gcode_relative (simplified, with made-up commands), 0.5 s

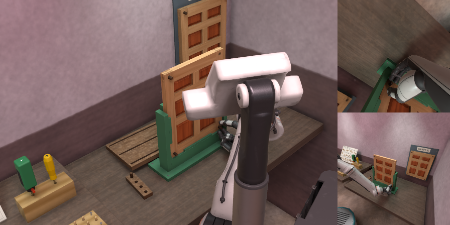R 420 -686 93, 97 -25 -4, -4 1 -100, 22, tips 21 45 176, 33 88 176, 9 90 177, -14 55 91, -30 54 82. Base. Camera -240 603 1133, 49 -67 -55, -83 -56 -5

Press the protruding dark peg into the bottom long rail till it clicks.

G91 G1 X-13.7 Y12.4 Z11.5 A0.9 B2.1 C0.0 S22.9
M100 (index) 0.0 -5.3 -0.1
M100 (middle) -0.2 -5.3 -0.1
M100 (ring) 0.1 1.3 2.4
M100 (little) -0.4 0.9 2.3
